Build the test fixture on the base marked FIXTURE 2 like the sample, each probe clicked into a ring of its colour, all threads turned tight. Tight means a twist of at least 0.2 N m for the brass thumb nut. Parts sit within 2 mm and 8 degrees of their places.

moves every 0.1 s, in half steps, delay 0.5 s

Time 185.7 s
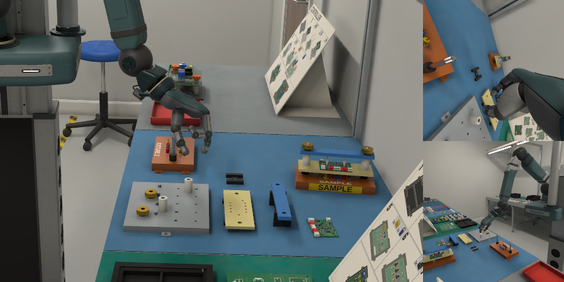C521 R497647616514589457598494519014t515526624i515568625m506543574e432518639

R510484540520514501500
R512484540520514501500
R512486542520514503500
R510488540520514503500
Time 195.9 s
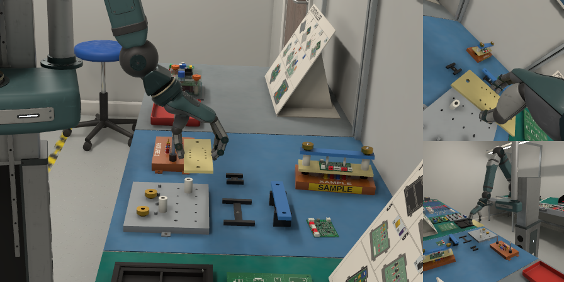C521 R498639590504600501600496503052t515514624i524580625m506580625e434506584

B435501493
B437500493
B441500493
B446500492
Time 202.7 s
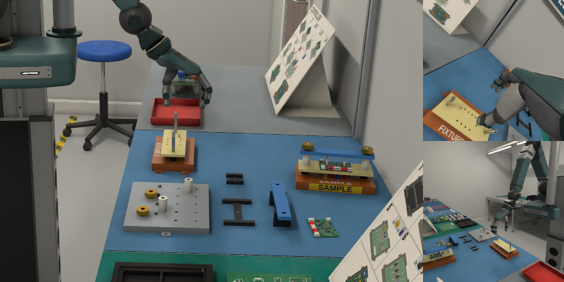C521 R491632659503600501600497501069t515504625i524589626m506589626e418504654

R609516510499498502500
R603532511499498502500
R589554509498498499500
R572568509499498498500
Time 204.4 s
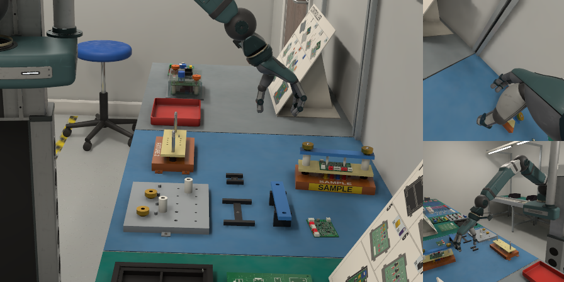C521 R547639665497600500600503504069t515504625i524589626m506589626e448534656

Rm501499491
Rm500500496
hold
hold
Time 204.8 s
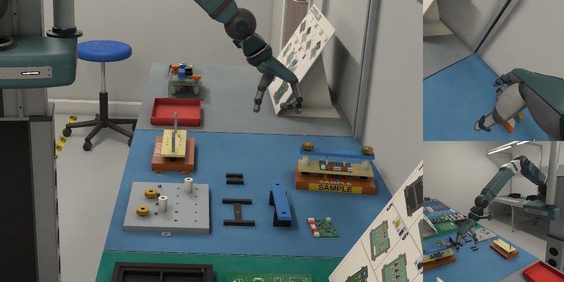C521 R547639665497600500600503504068t515492624i517603625m505547591e447534656

hold
hold
hold
hold
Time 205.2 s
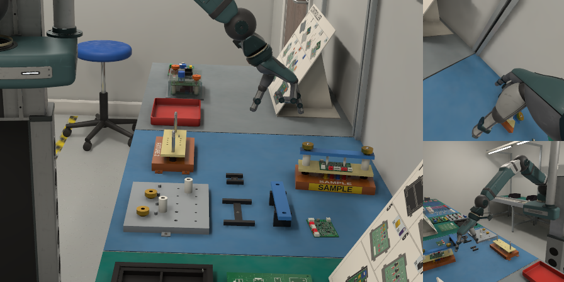C521 R547639665497600500600503505072t515487623i516606624m506544576e447534656

B502500500
B508500500
B517500500
B527500500
B537500501
B545500502
B552500502
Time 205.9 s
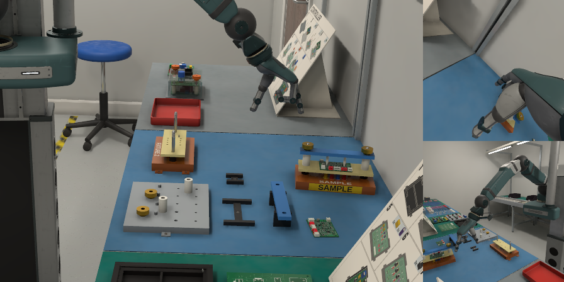C521 R547639664497600500600503504072t515488623i516606624m506544575e448534655

B558500501
B562500501
B565500501
B567500501
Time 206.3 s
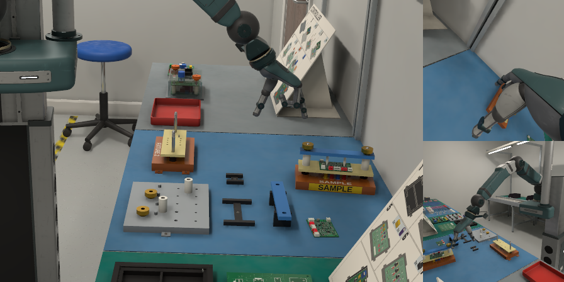C521 R548639653497600500600503504072t515488623i516606624m506544575e449534645

B568500501
B567500502
B564500502
B560500501
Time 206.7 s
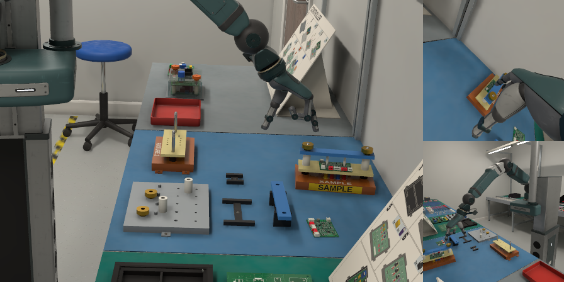C521 R552639629497600500600503505072t515488623i516606624m506544575e453534621

B555500501
B548500501
B541500500
B532500500
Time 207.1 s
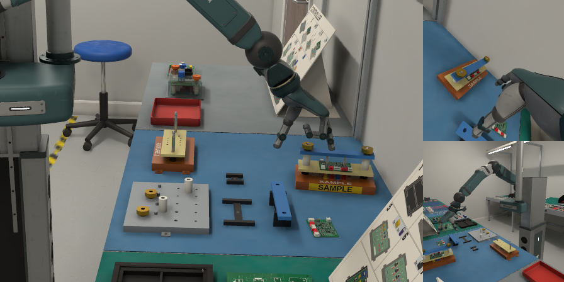C521 R556639600497600500600503505072t515488623i516606624m506544575e457534592

B523500500
B513500500
hold
hold
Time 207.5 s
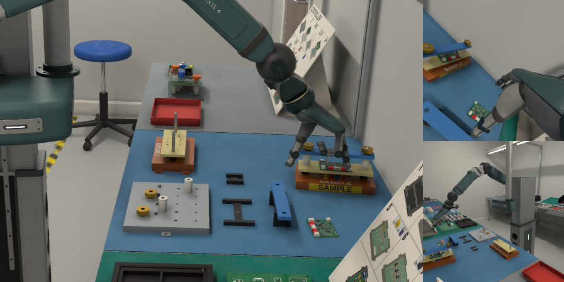C521 R560639577497600500600503505072t515488623i516606624m506544575e461534568

hold
hold
hold
hold
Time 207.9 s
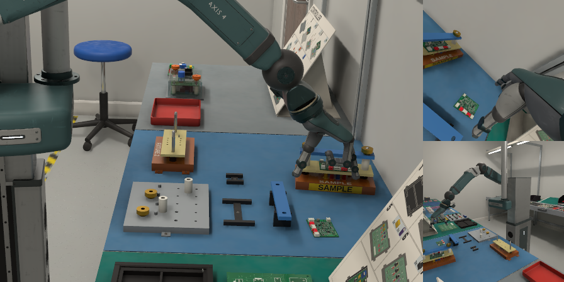C521 R562639566497600500600503506072t515488623i516606624m506544575e463534557

hold
hold
hold
hold
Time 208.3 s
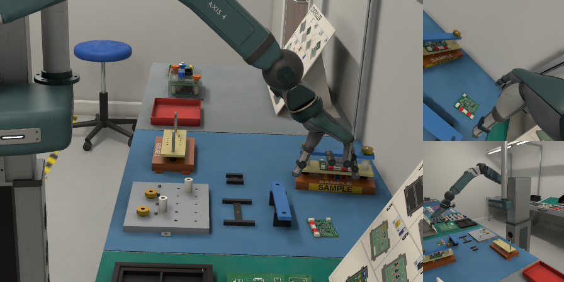C521 R562639567497600500600503506072t515488623i516606624m506544575e463534557

R499476502t500509502i499485502
R499460502t500512501i499482498
R499486504t500513501i500485496
R501530504500498500500t500510497i500492492
R507568506t500510492i500496492
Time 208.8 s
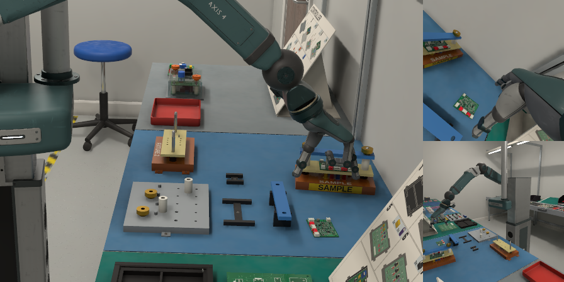C521 R562639567497600500600503505072t515488623i516606624m506544575e463534557

R506590508500498500500t500509493i500498499
R504594507500498500500t501510502i501491499m500500498
R502586507500498500500t500499501i500499498m501500500
R501566504t500500495i500501499
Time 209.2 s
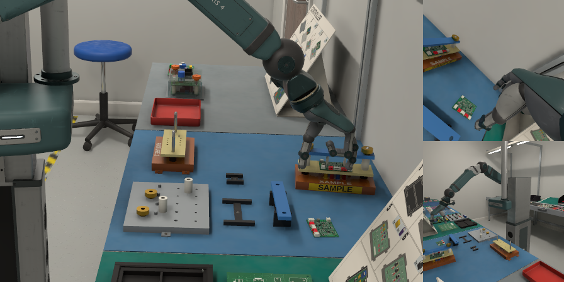C521 R561635567497600500600503506049t515501624i515587621m506544575e462534558

R501542502t500506495i500497501m500500499
R500520500t499499496i500501499m499500500
R498506499t499500500i500498498
Rt500505500i501494498m500500498
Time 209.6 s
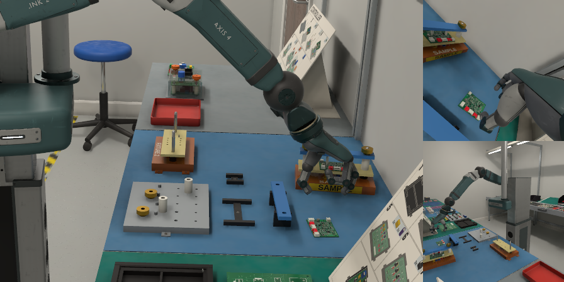C521 R563652569496600499600504507036t515511619i515582618m506544574e467544558

Rt500499499i500502500m500500501
Rt500502499i500499500m500500499
Rt500495497i499506499m500500502
Rm500500501
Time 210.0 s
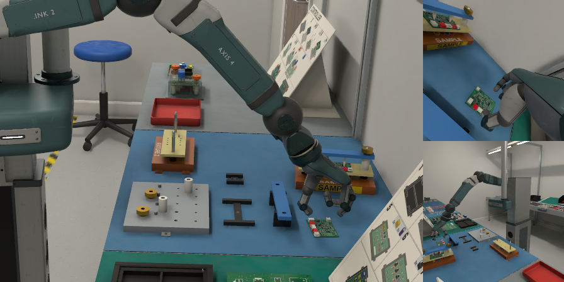C521 R563662569496600499600504508031t516514616i515579617m506544573e470551559

hold
hold
hold
R499516502498498499500
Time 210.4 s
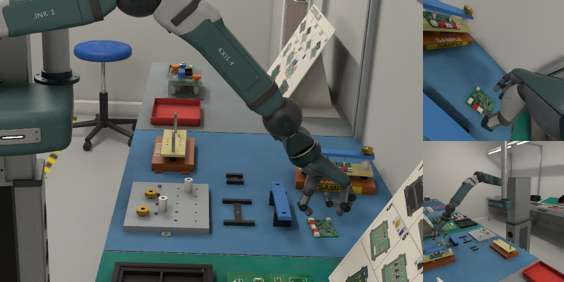C521 R563662569496600499600504507032t515514615i516579615m506543573e470551559

R499532504
R499534504
R497526503
R498520501
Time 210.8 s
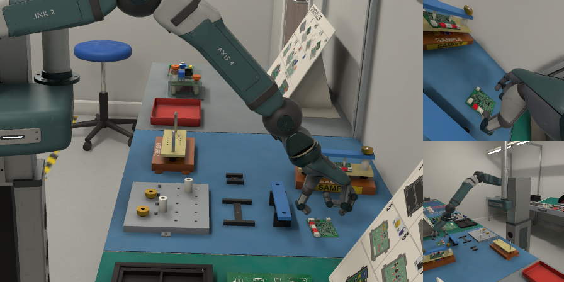C521 R563662569496600499600504507037t515511613i515583614m506543574e470551559

R500516500
R500508500
R498504499500500500500
Ri500501501
